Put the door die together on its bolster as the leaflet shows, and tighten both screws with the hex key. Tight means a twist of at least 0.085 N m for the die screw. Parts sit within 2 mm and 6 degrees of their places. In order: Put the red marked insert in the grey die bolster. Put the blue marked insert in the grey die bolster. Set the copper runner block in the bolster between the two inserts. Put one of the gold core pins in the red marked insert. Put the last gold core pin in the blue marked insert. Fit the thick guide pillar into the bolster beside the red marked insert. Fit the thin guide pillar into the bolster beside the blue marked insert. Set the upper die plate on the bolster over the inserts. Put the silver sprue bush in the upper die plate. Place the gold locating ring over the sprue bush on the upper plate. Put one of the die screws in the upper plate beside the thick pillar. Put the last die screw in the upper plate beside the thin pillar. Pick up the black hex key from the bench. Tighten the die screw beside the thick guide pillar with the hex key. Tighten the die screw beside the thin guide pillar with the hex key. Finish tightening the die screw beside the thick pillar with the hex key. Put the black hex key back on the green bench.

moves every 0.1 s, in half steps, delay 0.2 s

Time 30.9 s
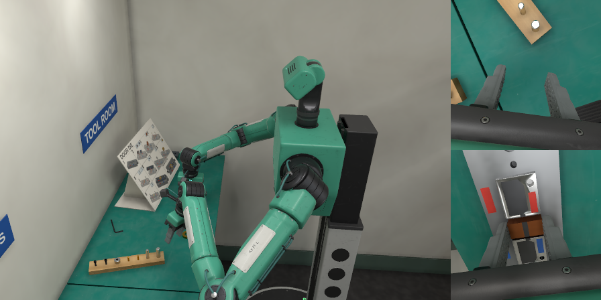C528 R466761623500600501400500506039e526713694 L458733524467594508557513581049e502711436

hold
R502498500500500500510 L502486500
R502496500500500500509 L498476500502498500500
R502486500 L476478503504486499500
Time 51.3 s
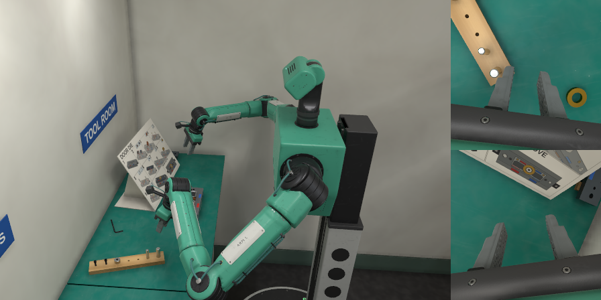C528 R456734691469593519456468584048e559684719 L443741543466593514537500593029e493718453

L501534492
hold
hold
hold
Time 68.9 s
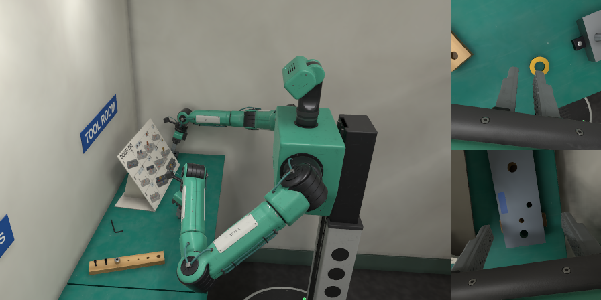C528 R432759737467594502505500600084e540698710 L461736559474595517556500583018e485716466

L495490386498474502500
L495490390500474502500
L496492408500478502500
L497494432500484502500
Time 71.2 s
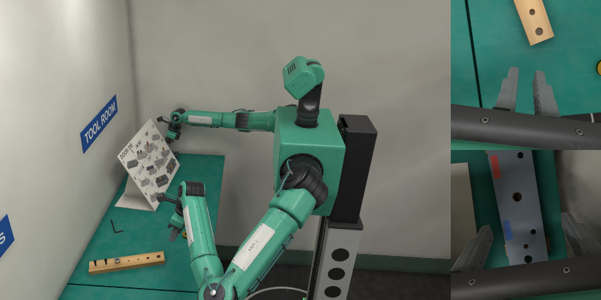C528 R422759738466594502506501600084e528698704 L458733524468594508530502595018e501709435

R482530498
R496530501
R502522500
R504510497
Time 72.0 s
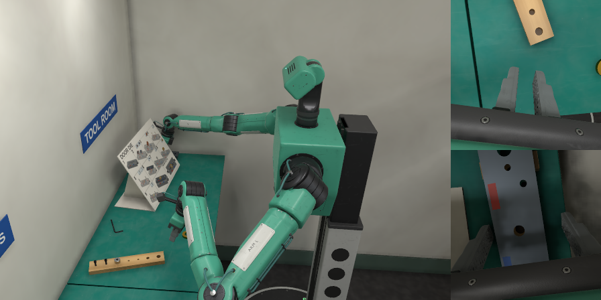C528 R414767738466594502506500600084e514699695 L458733524468594508530502595018e501709435

R504496497500500500460
R504496501500500500460 L502498500
R504496499500500500490
R504496499502500502490
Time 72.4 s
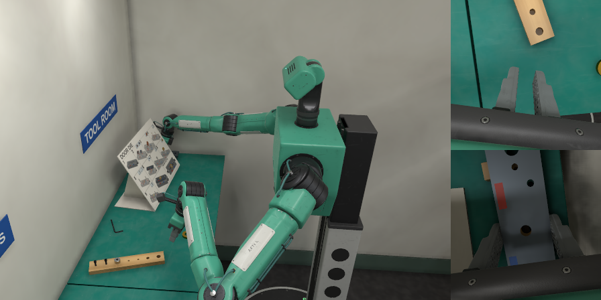C528 R413767738466594502506500600056e514699695 L458733524468594508530502595018e501709435

R504496499502500502490
hold
hold
hold
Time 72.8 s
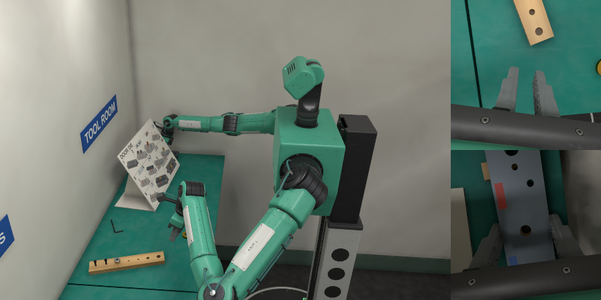C528 R413767738466594502506500600056e514699695 L458733524468594508530502595018e501709435

hold
R504488499
R506478499
R512460500500500500500
R524440497
R552440493
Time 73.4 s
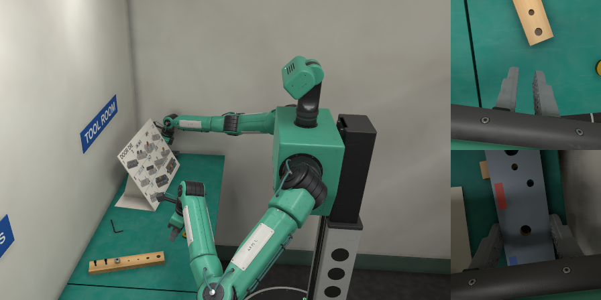C528 R414767738466594503506499600056e516699696 L458733524468594508530502595018e501710435

R583444489
R604456490
R608462489
R605470486
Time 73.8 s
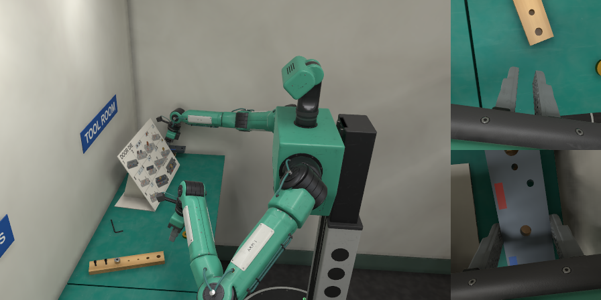C528 R426757737466594503506499600056e530698705 L458733524468594508530502595018e501709435

R605468486
R605466486
R604466480500498500500
R598468466500492498500
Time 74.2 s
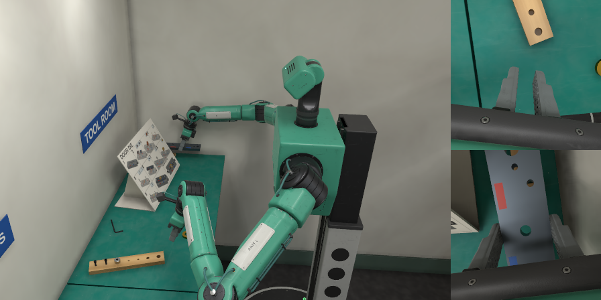C528 R447753735466594503506499600056e555690717 L458733524468594508530502595018e501709435

R592468451502484498500
R571472430503474495500
R547476415503468494500
R522482406501464494500
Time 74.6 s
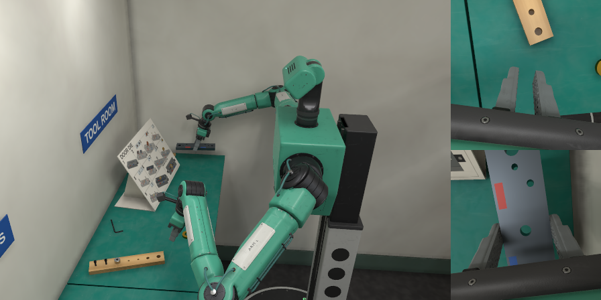C528 R466749728467594501498498600056e572671722 L458733524468594508530502595018e501709435

R504486409501464494500
R496486408501464496500
R494486408502464498500
R495486406500462498500
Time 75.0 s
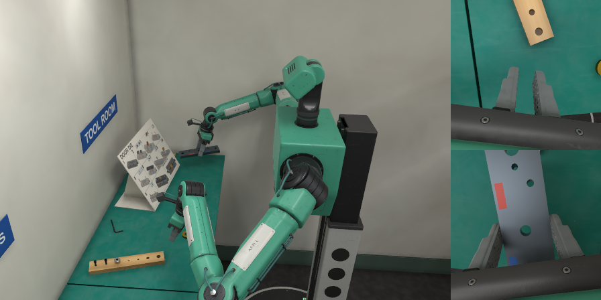C528 R469748709473596495473498596056e574666722 L458733524468594508530502595018e501709435

R495488406500462498500
R496490408500464498500
R494490410500464498500
R496488408498462498500
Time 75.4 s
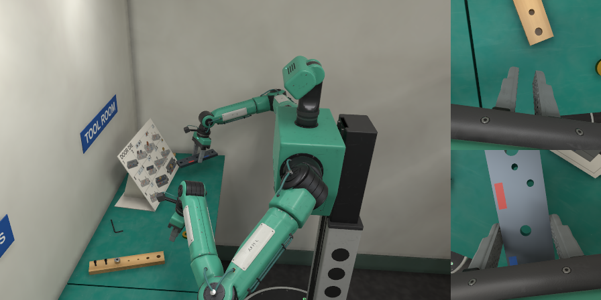C528 R468747690478597488448498585056e569675721 L458733524468594508530502595018e501709435

R496488408496462499500
R498488407496464501500
R498490407496464501500
R496490410496464501500
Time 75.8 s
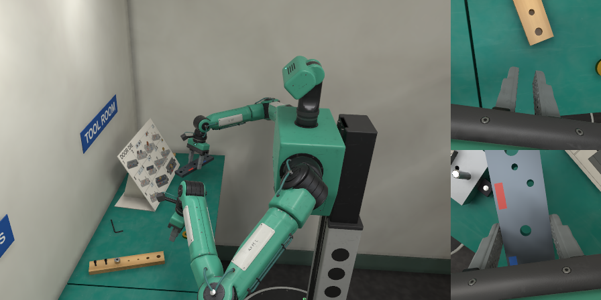C528 R466747671484597482427501568056e562686719 L458733524468594508530502595018e501709435

R496490408496464501500
R496490408494464503500
R498488407494464503500
R498488409494464503500
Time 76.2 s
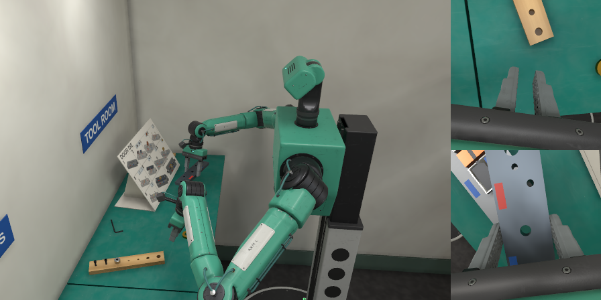C528 R465747652489596476411502546056e552696714 L458733524468594508530502595018e501709435

R496490410493464505500
R496492412493466505500
R497498420492468503500
R498510442494476503500
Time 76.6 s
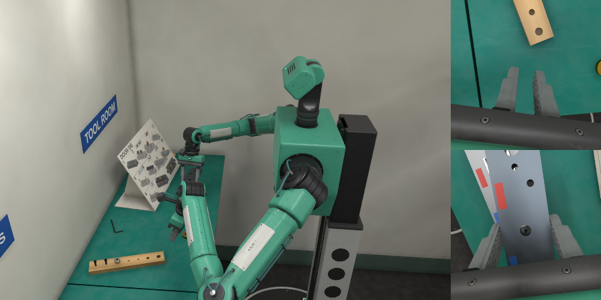C528 R463747634494595469402501521056e542705707 L458733524468594508530502595018e501709435

R501520466496486503500
R502514486
hold
hold
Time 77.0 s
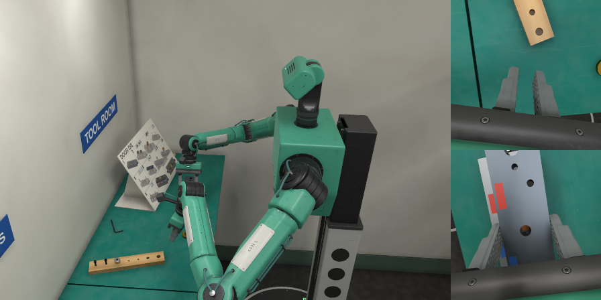C528 R462751623498594466400500506056e535711701 L458733524468594508530502595018e501709435

hold
R512492498
R520494499
R520494499
R512494500
